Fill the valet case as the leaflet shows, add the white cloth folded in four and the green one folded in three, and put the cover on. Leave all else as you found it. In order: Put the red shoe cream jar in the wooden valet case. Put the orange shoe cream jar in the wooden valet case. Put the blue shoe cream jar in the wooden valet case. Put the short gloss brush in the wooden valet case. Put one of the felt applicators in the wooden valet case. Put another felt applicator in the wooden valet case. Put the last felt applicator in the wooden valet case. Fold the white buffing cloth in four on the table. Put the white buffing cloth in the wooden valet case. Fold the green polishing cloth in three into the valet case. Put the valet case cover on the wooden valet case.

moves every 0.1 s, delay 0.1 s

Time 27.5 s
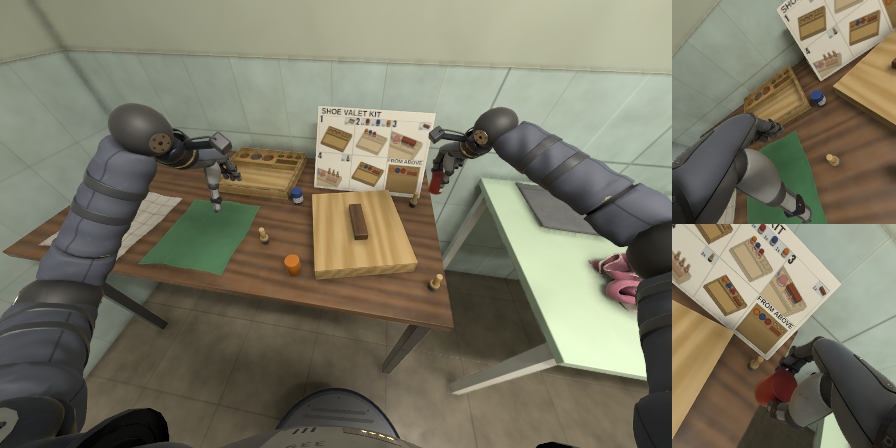C547 R576595386500600500506500600034t515521624i524569626m507569625r490542556l478542551e612557290 L434583357500600499494499400096t515512623i521394624m504394625r487393622l472396602e387585285 E504547

R496495496 B461498556
R495495496 L496498495 B455497564
R498498498500500499500 B452497566
R501500500 B454497561
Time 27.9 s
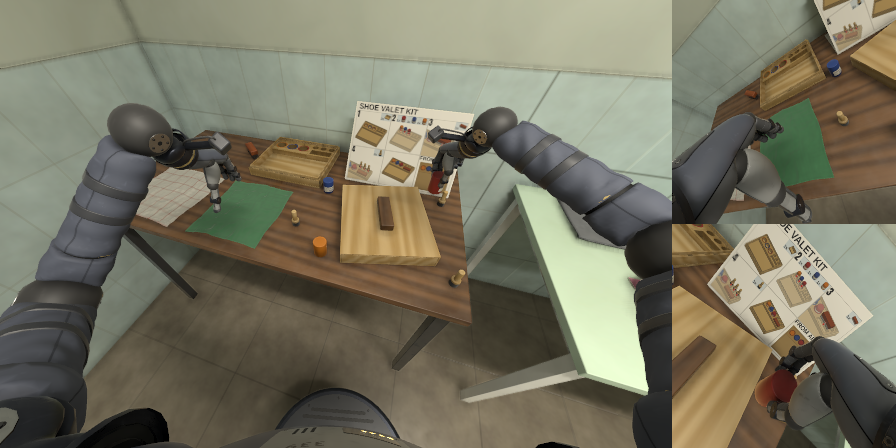C547 R576594386500600500506500600034t515521624i524569626m507569625r490542556l478542551e613557292 L434583357500600500494500400096t515512623i521394624m504394625r487393622l472396602e389585288 E504547

Rt504529492r500501500 B460498553
B469499541
B480499526
R503502502 L502501503 B493500512
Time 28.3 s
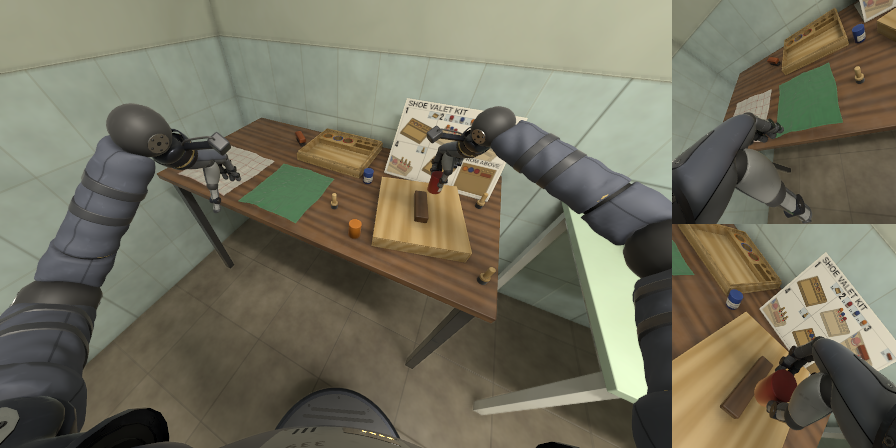C547 R575593387501600500506500600034t516520624i524569626m507569625r490543556l478542551e612557293 L434583358500600500494500400096t515512623i521394624m504394625r487393622l472396602e388585288 E504547

R504502502 L503501504 B505500505
B514500509
B523500517
B532500525
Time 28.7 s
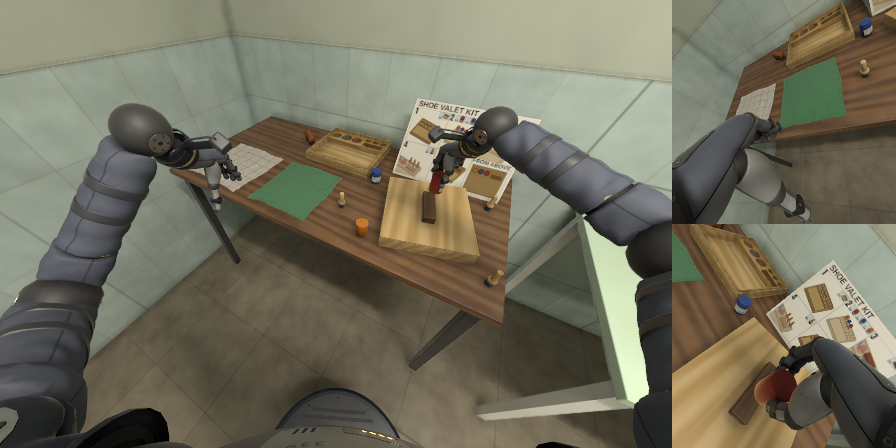C547 R576594386500600500506500600034t516520624i524569626m507568625r490543556l478542551e612557294 L434583358500600500494500400096t515512623i521394624m504394625r487393622l472396602e388585290 E504547

R496500502 L497501501 B539501532
Rt502530491m499487495 B546501538
L499501501 B553502541
B559502544
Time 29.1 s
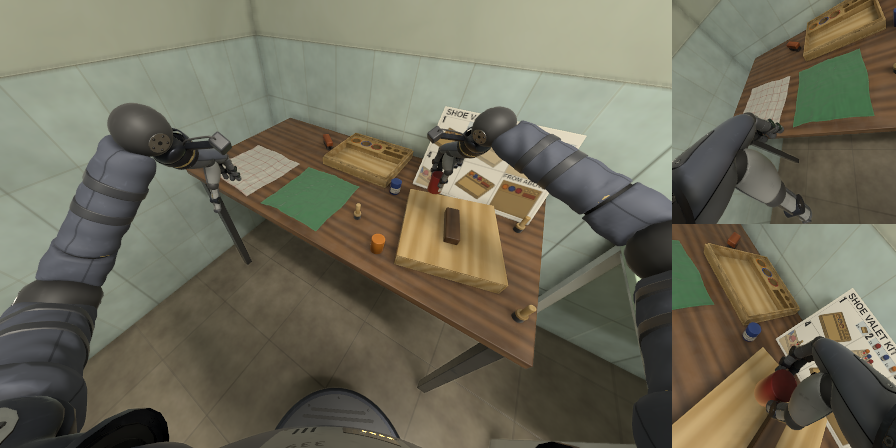C547 R575594387500600500506500600034t516520624i524569626m506569625r490543556l478542551e613557292 L434583358500600500494500400096t515512623i521394624m504394625r487393622l472396602e389585289 E504547

R499500501 B563503548
B566503549
B568503551
B569503551
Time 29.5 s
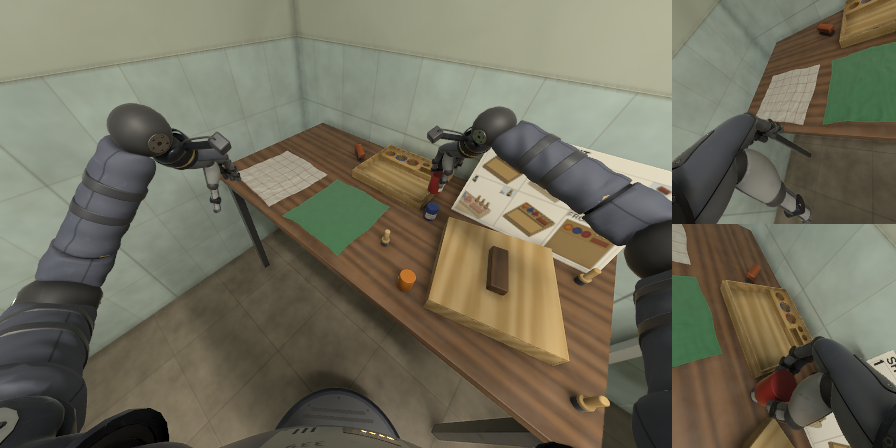C547 R575594386500600500506500600034t516521624i524569626m506569625r490543556l478542551e611557298 L434583357500600500494500400096t515512623i521394624m504394625r487393622l472396602e387585290 E504547

B569503552
B567503551
Rt501529491 B564503549
B561503545
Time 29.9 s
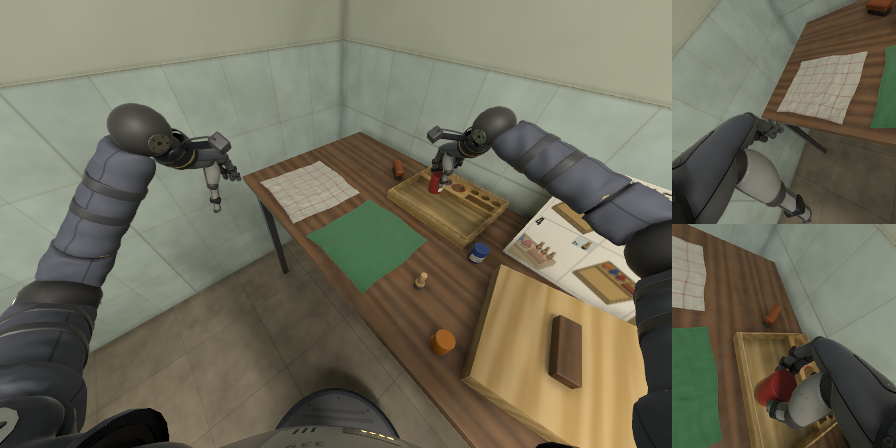C547 R575594386500600500506500600034t516521624i524570626m506569625r490543556l478542551e611557297 L434583357500600500494500400096t515512623i521394624m504394625r487393622l472396602e387585289 E504547

B556503541
B549502536
B542502530
R501498497 B535501525
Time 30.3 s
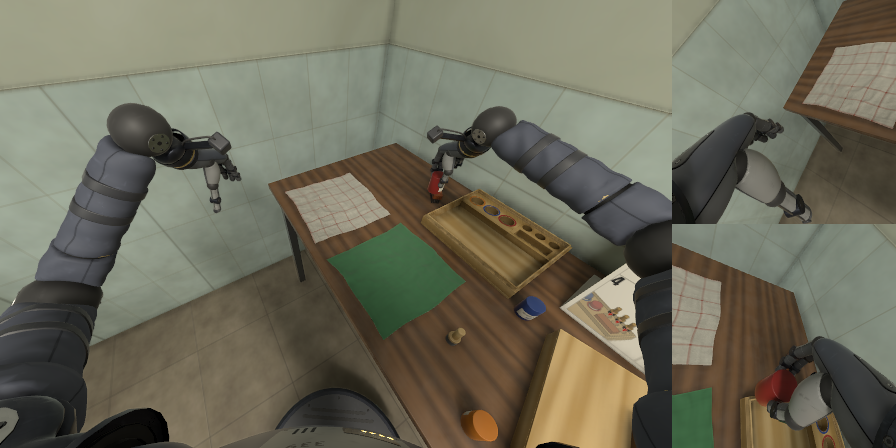C547 R575594386501600499506501600034t515521624i524569626m506569625r490543556l478542551e612557294 L434583357500600499494499400096t515512623i521394624m504394625r487393622l472396602e388585288 E504547

B527501520
B518501513
R501498498 L501499498 B509501507
L501498498
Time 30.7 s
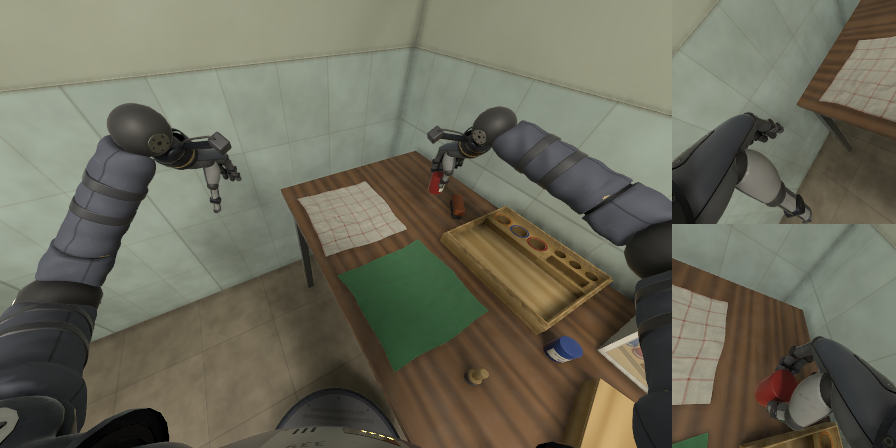C547 R576594386501600499506501600034t515521624i524569626m506569625r490543556l478542551e613557291 L434583357500600499494499400096t515512623i521394624m504394625r487393622l472396602e389585288 E504547

hold
hold
hold
hold
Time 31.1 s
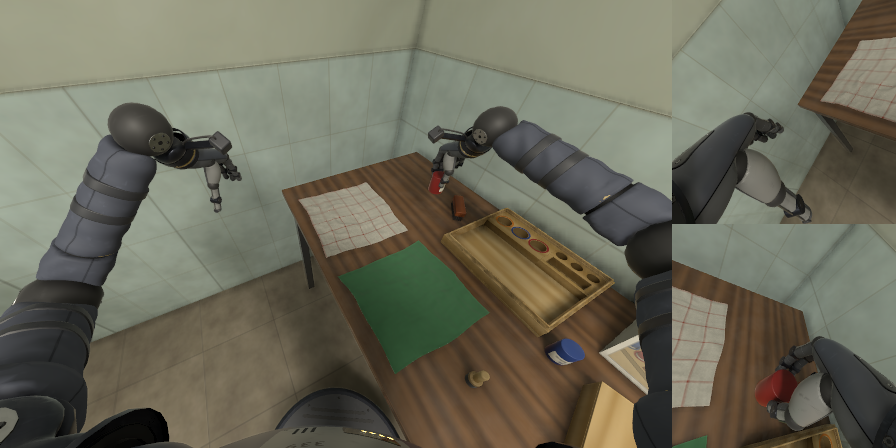C547 R576594386500600500506500600034t515521624i524569626m506569625r490543556l478542551e613557292 L434583358500600500494500400096t515512623i521394624m504394625r487393622l472396602e389585289 E504547

hold
hold
B500500500
E490501
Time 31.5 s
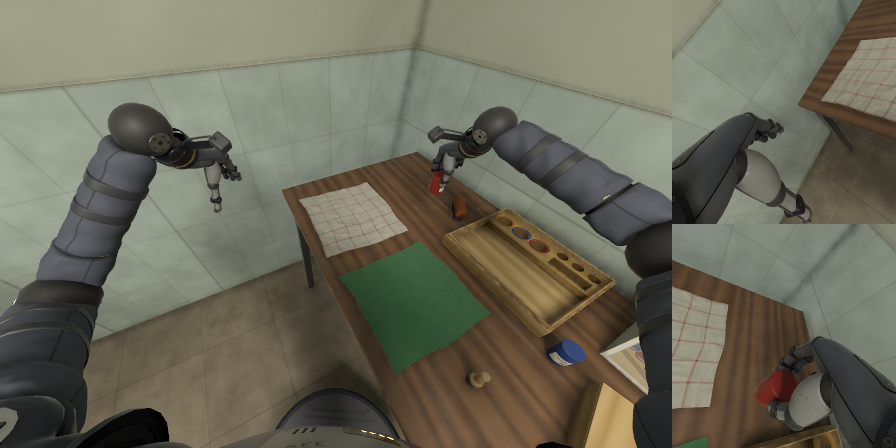C547 R576594386500600500506500600034t515521624i524569626m506569625r490543556l478542551e613557292 L434583358500600500494500400096t515512623i521394624m504394625r487393622l472396602e389585289 E504547

E464505
E431510
E403514
E392515
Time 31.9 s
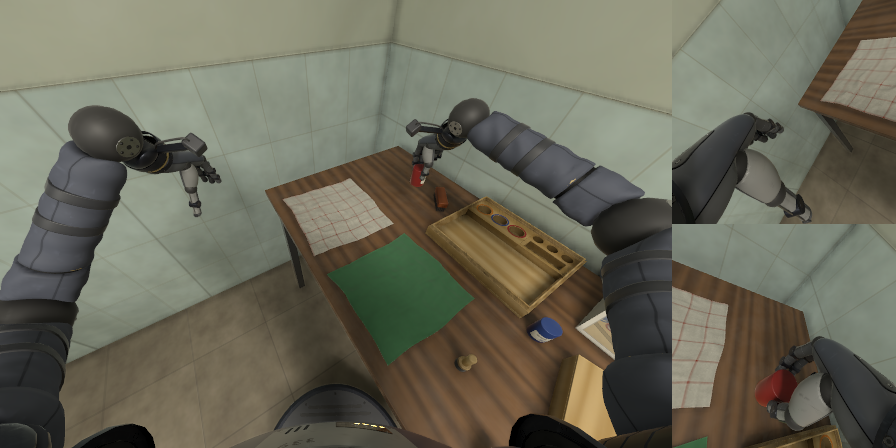C548 R547593398500600500488500599034t515521624i524569626m506569625r490543556l478542551e600556311 L412582344500600500512500401096t515512623i521394624m504394625r487393622l472396602e380584268 E493549

E399514
E426510
hold
hold
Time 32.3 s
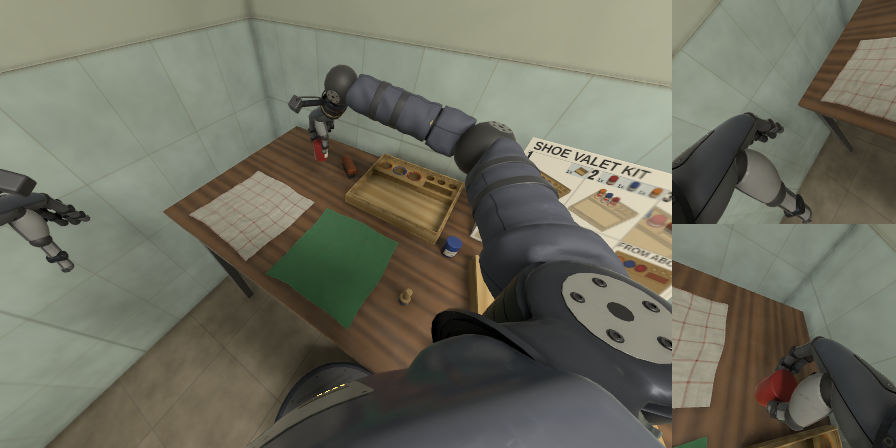C551 R478592404500600500450500587034t515521624i524569626m506569625r490543556l478542551e560555345 L375581302500600500550500413096t515512623i521394624m504394625r487393622l472396602e375583219 E470552

hold
hold
hold
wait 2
R511502503500504500500
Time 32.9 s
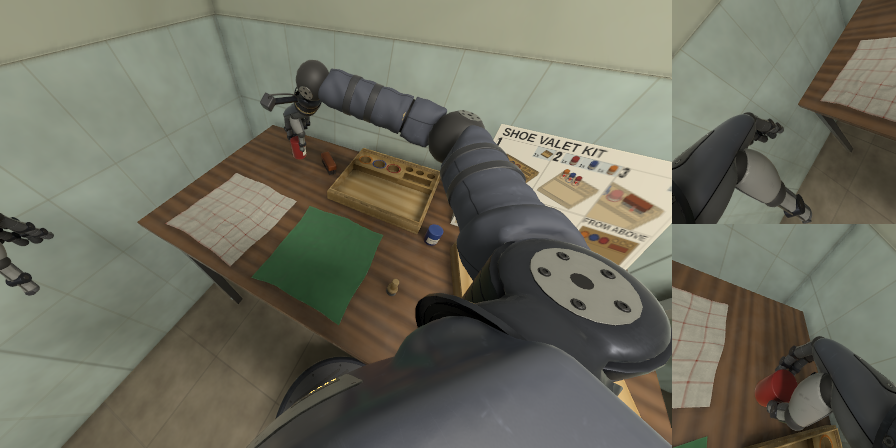C552 R471592403500600500447500585034t515521624i524569626m506569625r490543556l478542551e556555347 L372581297500600500553500415096t515512623i521394624m504394625r487393622l472396602e376583215 E468552

R522504506500508500500
R534506509500512500500
R542508511500515500500
R547510513500517500500
